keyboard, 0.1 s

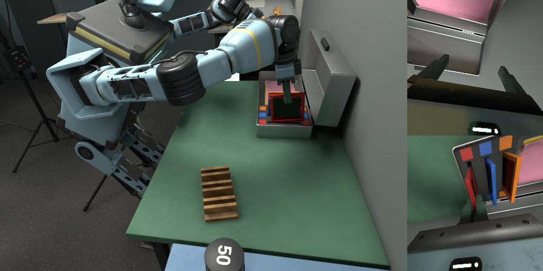R 221 403 722, 17 98 -3, 19 -1 98, 8. L 240 319 1090, 75 65 -13, 19 -2 98, 110. Base. Camera 542, -6 58 81, 100 9 0

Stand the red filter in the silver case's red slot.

R> a1 f1 j2 x8
